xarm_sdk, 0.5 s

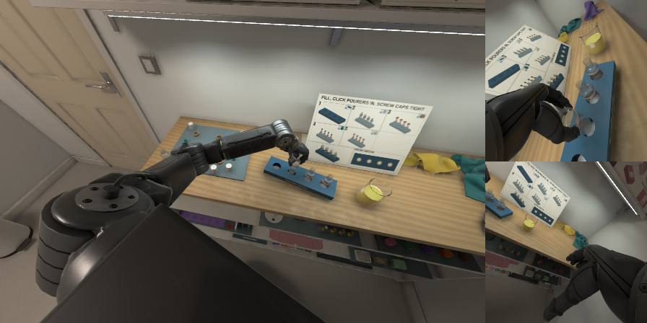R 309 -478 1173, 0 0 -100, 100 0 0, 81, tips 13 -10 103, 18 89 104, 3 90 105, -11 90 102, -24 88 86. L 579 71 949, 0 0 -100, -79 62 -1, 29, tips 12 -16 104, 20 -57 105, 5 -58 106, -9 -35 47, -18 -35 43. Base. Head 32 52. Camera 116 39 1472, 52 33 -78, 53 -85 0
right.set_servo_cartesian([308.6, -478.2, 1173.0, -179.9, -0.1, 90.0])
right.set_gripper_position(850)
right.move_thumb(12.5, -10.4, 103.3)
right.move_index(17.7, 89.0, 104.3)
right.move_middle(3.3, 89.6, 105.3)
right.move_ring(-10.5, 89.9, 102.2)
right.move_little(-23.7, 87.8, 85.8)
left.set_servo_cartesian([578.8, 71.3, 948.5, -179.7, 0.0, -128.0])
left.set_gripper_position(307)
left.move_thumb(12.5, -15.8, 104.4)
left.move_index(20.0, -57.1, 105.1)
left.move_middle(5.2, -57.8, 105.8)
left.move_ring(-8.8, -35.1, 47.1)
left.move_little(-18.2, -34.7, 42.8)
base.move(0.0, 0.0, 0.0)
head.move(32.2, 51.7)

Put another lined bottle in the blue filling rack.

right.set_servo_cartesian([308.5, -478.0, 1173.1, -179.9, 0.0, 90.0])
left.set_servo_cartesian([578.1, 70.5, 942.1, -179.9, 1.1, -128.0])
left.set_gripper_position(152)
left.move_thumb(13.6, -30.8, 101.5)
left.move_index(19.7, -50.7, 103.5)
left.move_middle(5.1, -50.1, 103.4)
left.move_ring(-9.0, -35.3, 47.0)
left.move_little(-17.5, -34.0, 43.2)
base.move(-0.1, 0.0, 0.0)
